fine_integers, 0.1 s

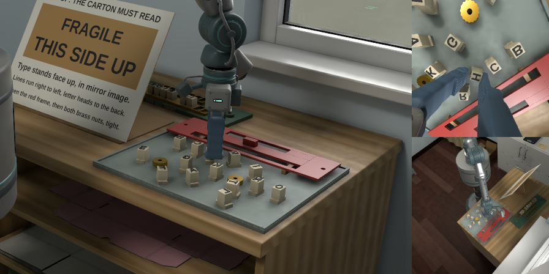R 549 -139 33, 0 0 -100, 61 79 0, 26. Base. Camera -241 -1151 576, 56 74 -37, 81 -58 6
54906,-13934,3270,10056,29721,43,2593,0,0,0

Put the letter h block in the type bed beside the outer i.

54912,-13886,3250,10048,29717,39,1493,1,-1,1
